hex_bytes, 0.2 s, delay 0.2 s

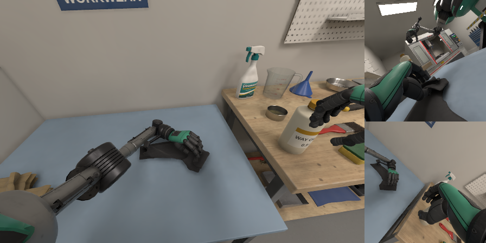R 294 204 209, -9 97 24, -34 -26 90, 30, tips 15 24 124, 21 69 125, 4 69 125, -13 70 122, -28 72 109. L 40 480 363, 65 63 -43, -52 78 34, 20, tips 15 -29 124, 21 -64 126, 4 -64 125, -13 -65 122, -27 -67 109. Base. Head 14 33. Camera 1316, -2 63 77, 100 3 0

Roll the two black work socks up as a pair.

800800800800800800AFA80080080080080080080080080080080080080080080080085C76A6D27C67D995C80088D8008007688007FC76880180077E80080077C800800800800800800
